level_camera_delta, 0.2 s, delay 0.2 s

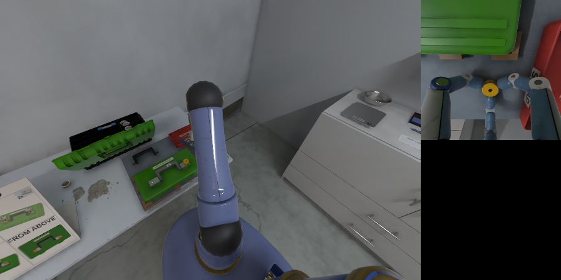R -69 699 590, -1 100 0, -13 -1 99, 26, tips 0 -22 131, 18 11 132, -18 9 132. Base. Camera 724, 0 73 68, 100 0 0

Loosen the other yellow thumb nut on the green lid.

R500486500500502500507t500498500i503501500m497503500
